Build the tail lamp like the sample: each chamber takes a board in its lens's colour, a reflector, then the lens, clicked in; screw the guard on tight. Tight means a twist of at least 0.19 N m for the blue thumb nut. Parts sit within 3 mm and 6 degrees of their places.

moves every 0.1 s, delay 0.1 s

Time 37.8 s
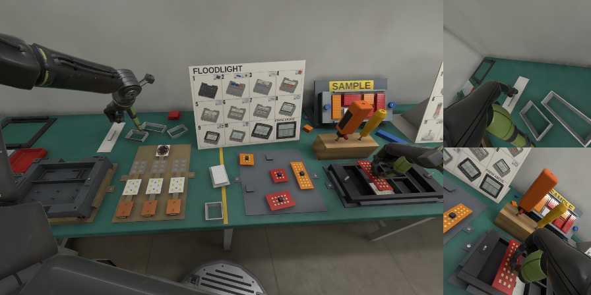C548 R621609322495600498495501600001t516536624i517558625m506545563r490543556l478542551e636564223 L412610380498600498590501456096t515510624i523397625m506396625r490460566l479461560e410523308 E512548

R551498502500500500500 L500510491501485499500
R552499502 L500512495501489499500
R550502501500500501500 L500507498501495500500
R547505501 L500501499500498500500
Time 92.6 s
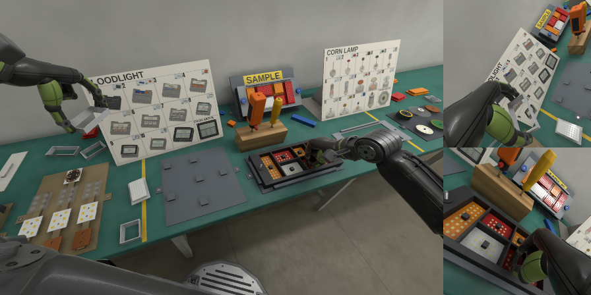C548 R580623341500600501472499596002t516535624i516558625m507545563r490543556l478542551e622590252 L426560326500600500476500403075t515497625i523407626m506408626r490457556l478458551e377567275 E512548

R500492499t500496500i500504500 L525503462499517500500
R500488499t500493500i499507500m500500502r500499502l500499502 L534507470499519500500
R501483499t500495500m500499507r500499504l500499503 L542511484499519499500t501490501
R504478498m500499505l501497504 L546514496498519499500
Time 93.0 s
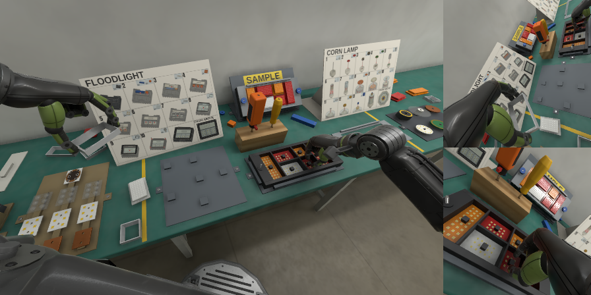C548 R580620341500600501472499596010t515529624i515564625m507545564r490542557l478541552e623589253 L438562314500600500452500412075t514497625i524408626m507408625r490457556l478458551e379571278 E512548

R507476496m500497505r500498506l501499505 L543514503498517499500e500483508
R514478492m500498504r500499505 L542514506499517499500e513500527
R526483486r500501503l500500503 L546514507500518499500e528516545
R533488482r500500502 L549515508499519499500e540526551
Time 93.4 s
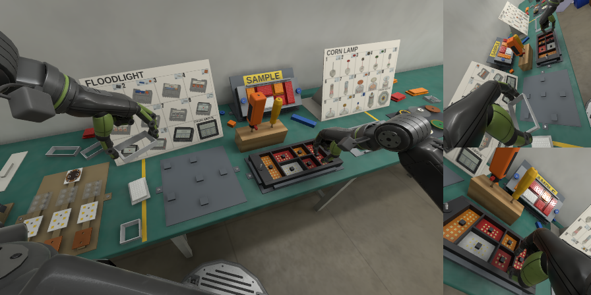C548 R585610339500600501472499596012t515527624i515566625m507542571r490541564l479540558e625585252 L456569315500600498431498428075t515497625i524407626m507408625r490457556l478458551e381567283 E512548

R531493483m499501502l500500502 L550516508499519499500e543526545
R522495488 L549516508500519499500e542522536
R510498493r500499501 L547517507500519499500
Rm500501501 L546517507500518499500
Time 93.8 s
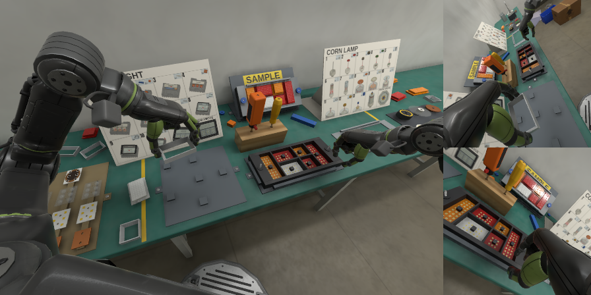C548 R596608333500600501472499596012t515527624i515566625m506542573r490541565l478539560e630580242 L477576319499600496413497450075t515497625i524407626m507408625r490457556l478458551e398577303 E512548

Rm500501501r500500501 L547517508500516499500
Rm500501501 L548517508500512500500e538507519
L550517508e538505517
L551518509
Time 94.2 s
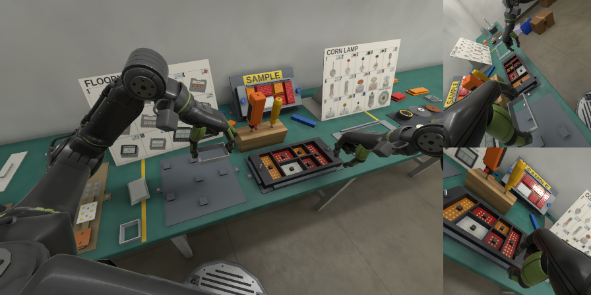C548 R596608332500600501472500596013t515527624i515566625m506543574r490540566l478539560e630580242 L498584323498600495405496470075t515497625i524407626m507408625r490457556l478458551e416582313 E512548

L550518509t501490500
L549518509
L550518509
L549518509
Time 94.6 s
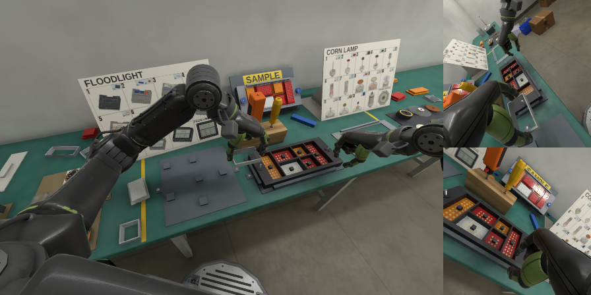C548 R596608332500600501472500596013t515527624i515566625m506543574r490540566l478539560e630580242 L521592327498600495405496470074t516497625i524407626m507408625r490457556l478458551e434585318 E512548

L550518509
L550517509
L550518510
L549518510
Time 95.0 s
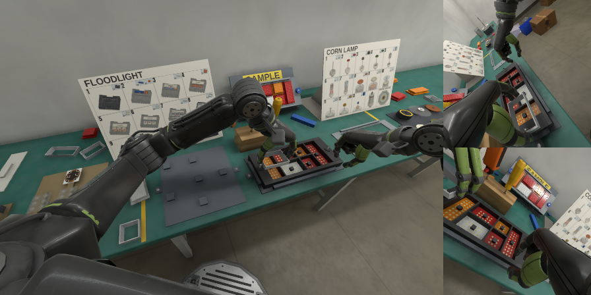C548 R596608332500600501472500596013t515527624i515566625m506543574r490540566l478539560e630580242 L543600331498600495405496470074t516497625i524407626m507408625r490457556l478458551e452586319 E512548

L548518510
L543517509
L531516507e524492497
L518512505e511491500
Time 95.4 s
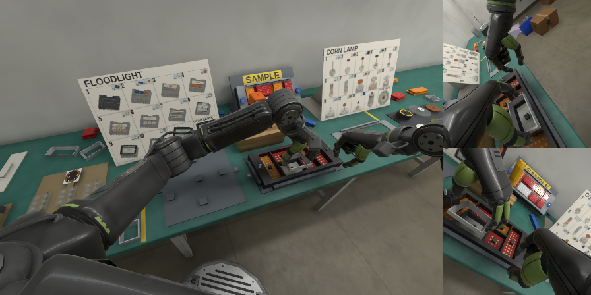C548 R596608332500600501472499596013t515527624i515566625m506543574r490540566l478539560e629580242 L563608335497600495405496470074t516497625i524407626m507408625r490457556l478458551e469585317 E512548

L506505503e504495501
hold
L498499501
hold
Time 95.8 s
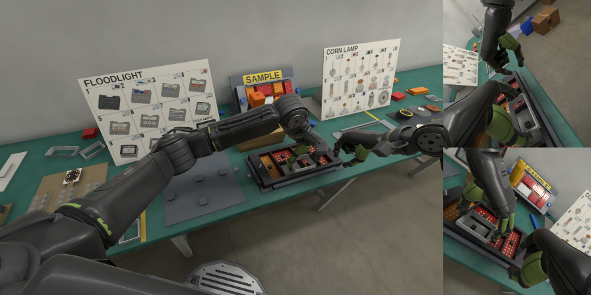C548 R596608332500600501472499596013t515527624i515566625m506543574r490540566l478539560e629580242 L566611336498600495405497469074t516497625i524407626m507408625r490457556l478458551e473582317 E512548

L497500500501500499500
L491503500501501498500
L487506500501501497500
L487506500502500497500
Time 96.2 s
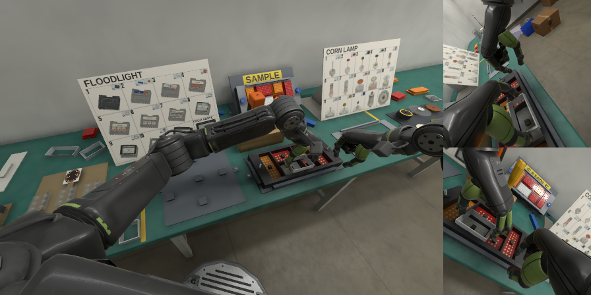C548 R596608332500600501472499596013t515527624i515566625m506543574r490540566l478539560e629580242 L564612336500600496405499470074t516497625i524407626m507408625r490457556l478458551e470584317 E512548

L490504500502500497500
L494501499
L498499499
hold
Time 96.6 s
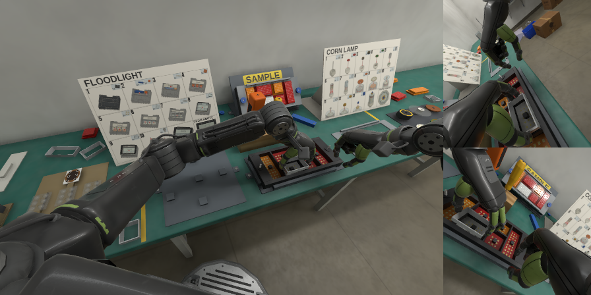C548 R596608332500600501472499596013t515527624i515566625m506543574r490540566l478539560e630580242 L561614336503600498405503470074t516497625i524407626m507408625r490457556l478458551e465587317 E512548

L499499499
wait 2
L497499500
hold
L498499500
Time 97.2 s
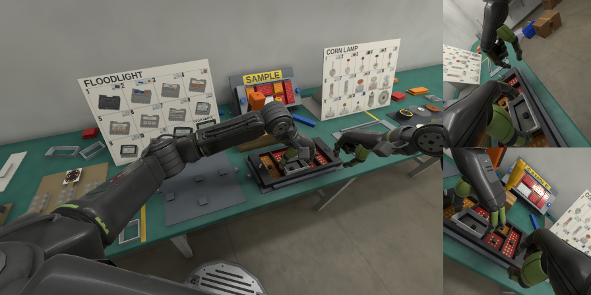C548 R596608332500600501472499596013t515527624i515566625m506543574r490540566l478539560e629580242 L561614336503600498405503470074t516497625i524407626m507408625r490457556l478458551e465587317 E512548

hold
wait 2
L500499499500500501500
L501500497500499503500
L502502498
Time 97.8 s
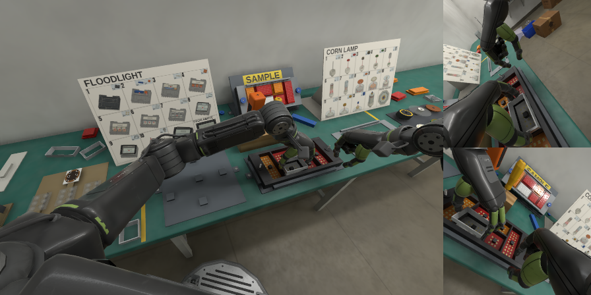C548 R596608332500600501472499596013t515527624i515566625m506543574r490540566l478539560e630580242 L561614336502600498405501470074t516497625i524407626m507408625r490457556l478458551e465587317 E512548

L501503500500500501500
L500503502
L501503503
L501503503
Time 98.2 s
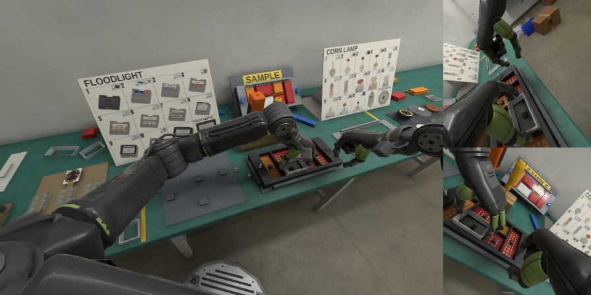C548 R596608332500600501472499596013t515527624i515566625m506543574r490540566l478539560e629580242 L562616337500600498405500470074t516497625i524407626m507408625r490457556l478458551e467587317 E512548

L500502502
L499502499503500499500
L498501497505500499500
hold
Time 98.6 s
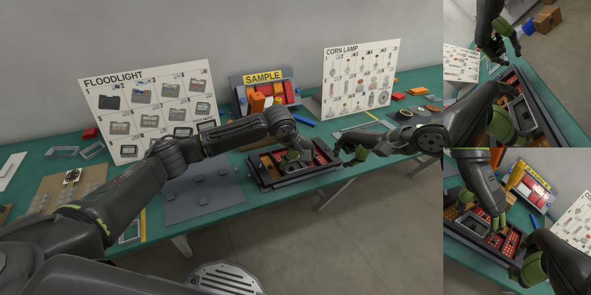C548 R596608332500600501472499596013t515527624i515566625m506543574r490540566l478539560e629580242 L562617337501600501405501470075t516497625i524407626m507408625r490457556l478458551e467587317 E512548

hold
L499500499t499492500m499507500
Lt500496500i500501500m500503500
Lt500501500i500499500m500499500
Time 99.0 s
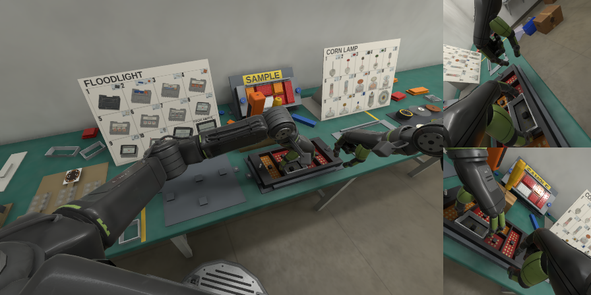C548 R596608332500600501472499596013t515527624i515566625m506543574r490540566l478539560e629580242 L562617337501600502405501470075t516497625i523407626m506408625r490457556l478458551e466588317 E512548

Lt500502500i500497500m501497500
Lt500505500i500495500m500496500
Lt500508500m500494500r500501502l500501502
Lt500508500i500496500r500502506l500501503
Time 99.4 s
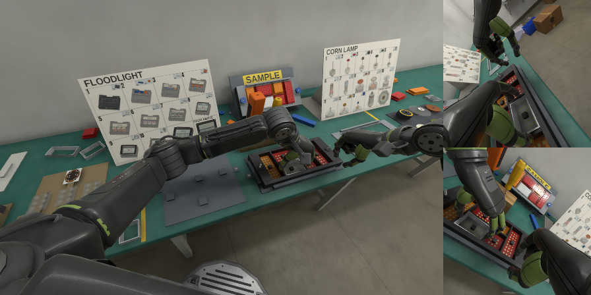C548 R596608332500600501472499596013t515527624i515566625m506543574r490540566l478539560e629580242 L562617337501600502405501470082t516501625i524403626m507404625r490457556l478458551e466588317 E512548

Li500499500r500501505
Lt499500500r500501503l501501505
R499498499 L499495499r500500502
L499491499r500500502l501501504
